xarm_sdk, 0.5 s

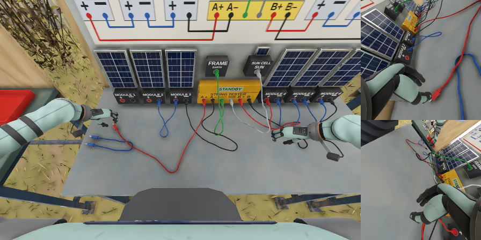R 350 -410 86, 13 -6 -99, 42 91 0, 26, tips 13 20 105, 18 58 105, 3 59 106. L 447 315 74, 11 4 -99, -58 81 -4, 26, tips 13 -20 104, 18 -59 105, 4 -59 105. Base. Head 0 54. Camera 72 -1 632, 57 0 -82, 0 -100 0
right.set_servo_cartesian([350.4, -410.4, 86.0, 179.9, 8.2, 155.2])
right.set_gripper_position(275)
right.move_thumb(13.0, 19.9, 104.6)
right.move_index(17.6, 58.3, 105.1)
right.move_middle(3.4, 58.7, 105.6)
left.set_servo_cartesian([447.1, 315.3, 74.5, -177.9, 6.4, -143.9])
left.set_gripper_position(276)
left.move_thumb(13.2, -20.0, 104.2)
left.move_index(17.8, -59.0, 105.3)
left.move_middle(3.6, -58.6, 105.3)
base.move(0.0, 0.0, 0.0)
head.move(-0.1, 54.1)

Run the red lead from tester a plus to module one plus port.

right.set_servo_cartesian([350.2, -409.9, 86.4, 179.9, 8.2, 155.2])
right.set_gripper_position(268)
right.move_thumb(13.2, 20.8, 104.2)
right.move_index(18.3, 58.5, 105.0)
right.move_middle(4.2, 58.7, 105.6)
left.set_servo_cartesian([458.3, 318.4, 49.5, -177.9, 6.4, -143.5])
left.set_gripper_position(277)
left.move_thumb(13.3, -19.9, 104.2)
left.move_index(18.5, -59.5, 105.4)
left.move_middle(4.1, -58.3, 105.2)
base.move(0.1, -0.1, 0.0)
